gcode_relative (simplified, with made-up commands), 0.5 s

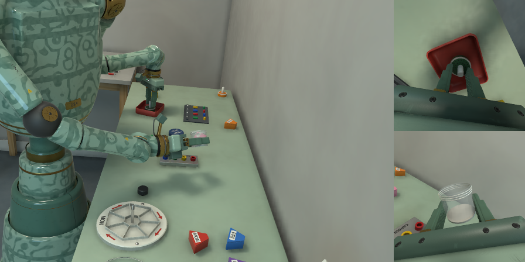R 480 222 121, 55 83 -2, 69 -44 57, 51. L 49 512 43, 0 -1 -100, -96 29 0, 28. Base. Camera 1002 -742 688, -44 78 -44, 84 53 11

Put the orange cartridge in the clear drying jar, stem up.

T1 G91 G1 X0.0 Y0.0 Z0.0 A0.0 B0.0 C0.0 S41.6
T2 G91 G1 X-1.9 Y7.9 Z42.7 A1.1 B0.0 C-0.8 S27.6
